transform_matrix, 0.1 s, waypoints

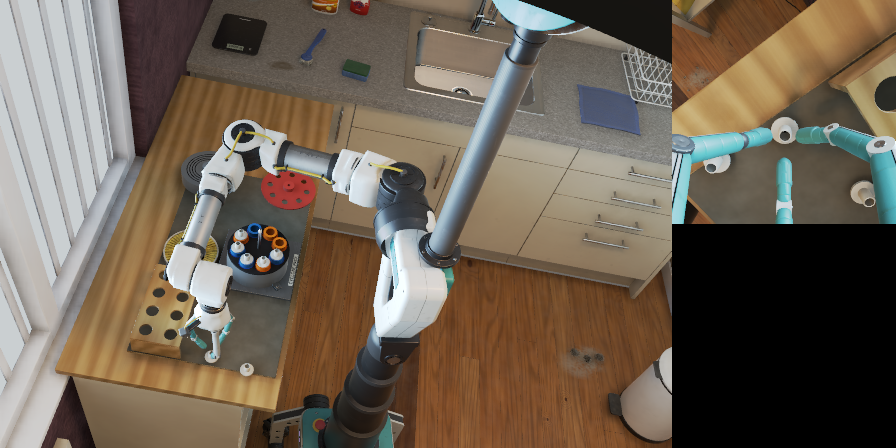R 433 -11 69, 0 0 -100, 25 -97 0, 27, tips 0 -20 199, 17 10 200, -17 10 200. Base. Camera 388 828 1610, -14 -62 -77, -99 5 14
matrix: 0.968 0.253 0.004 0.433 0.253 -0.968 -0.002 -0.011 0.003 0.003 -1.000 0.069; gripper: 0.027; thumb: 0.000 -0.020 0.199; index: 0.017 0.010 0.200; middle: -0.017 0.010 0.200
base: 0.000 0.000 0.000

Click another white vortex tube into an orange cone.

matrix: 0.968 0.250 0.003 0.434 0.250 -0.968 0.005 -0.013 0.004 -0.005 -1.000 0.036; thumb: 0.000 -0.019 0.199
